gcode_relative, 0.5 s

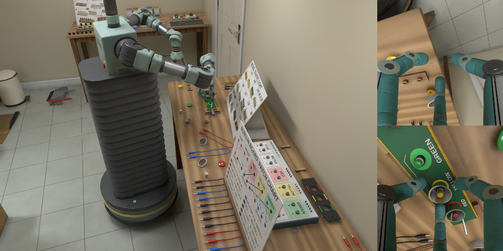R 508 -110 51, 1 1 -100, -25 97 1, 48, tips 0 -32 147, 28 16 147, -27 16 147. L 457 272 76, 0 0 -100, 2 100 0, 41, tips 0 29 147, 25 -14 146, -25 -14 146. Base. Camera -227 -1591 1016, 30 75 -58, 92 -40 -4

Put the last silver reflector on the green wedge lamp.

T1 G91 G1 X-64.6 Y-46.0 Z28.1 A-0.1 B0.2 C1.4 S47.3
